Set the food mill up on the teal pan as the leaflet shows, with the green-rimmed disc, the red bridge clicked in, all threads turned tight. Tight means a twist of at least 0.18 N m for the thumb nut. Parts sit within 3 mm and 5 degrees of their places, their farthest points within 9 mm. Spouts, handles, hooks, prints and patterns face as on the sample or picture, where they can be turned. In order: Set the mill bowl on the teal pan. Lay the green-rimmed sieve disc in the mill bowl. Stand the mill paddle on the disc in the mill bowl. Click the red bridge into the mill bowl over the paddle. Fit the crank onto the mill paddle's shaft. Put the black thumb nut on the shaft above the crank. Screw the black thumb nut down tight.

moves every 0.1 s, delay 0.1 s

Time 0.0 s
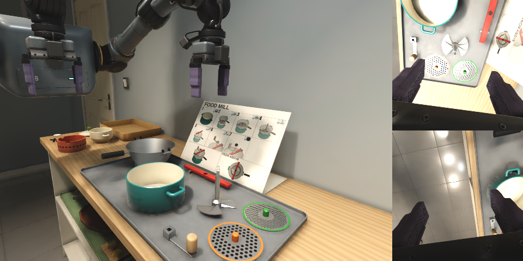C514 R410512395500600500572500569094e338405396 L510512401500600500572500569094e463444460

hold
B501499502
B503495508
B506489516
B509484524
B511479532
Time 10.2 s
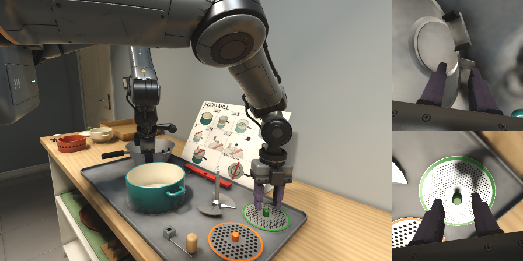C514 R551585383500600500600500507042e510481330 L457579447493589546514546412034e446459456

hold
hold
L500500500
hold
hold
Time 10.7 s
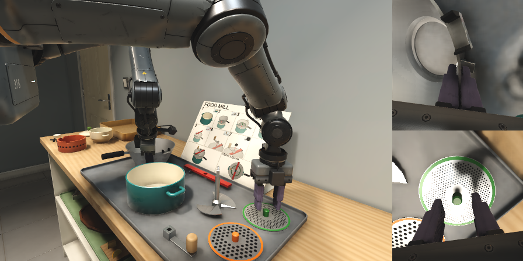C514 R551585383500600500600500507042e510481330 L457580447493589545514546412007e446459456

hold
L500491500
L500481499501497500500
L502468497501486501500
L506459491501475501500
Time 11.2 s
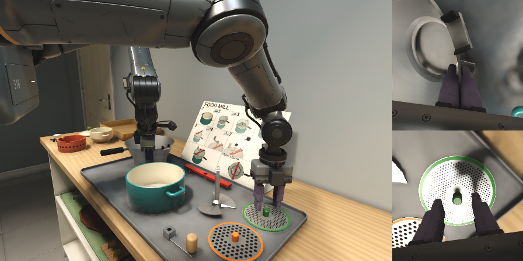C514 R551586383500600500600500507042e510481330 L457572447489589544522545414007e443454458

L513458483501469500500e498480488
L519462475501466500500e503478476
L524470469501465501500e509483467
L528477465501466501500e513494466
L531483462501466500500e514501466
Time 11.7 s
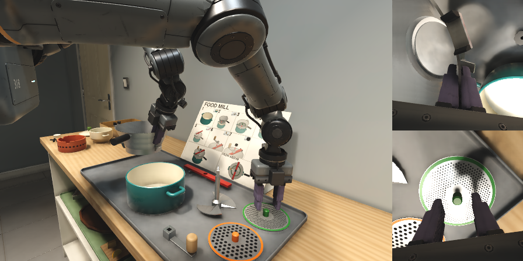C514 R551585383500600500600500507042e510481330 L468554433464589529569546445007e445446446

L532488460500465500500e515507467
L533492459500465500500e516515471
L534496460500466501500e515518472
L532502462500469501500e514522475
L528507467500473500500e512523481
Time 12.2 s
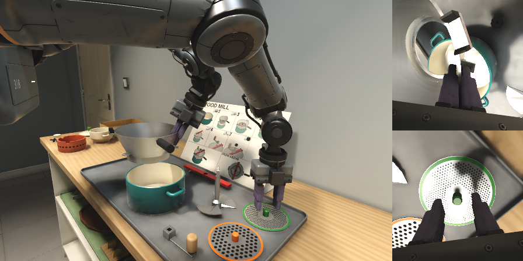C514 R551585383500600500600500507042e510481330 L486551411454589501589546499007e453454432

L518512478500483500500
L508514490499494501500
L502509497499499501500
hold
L500499501
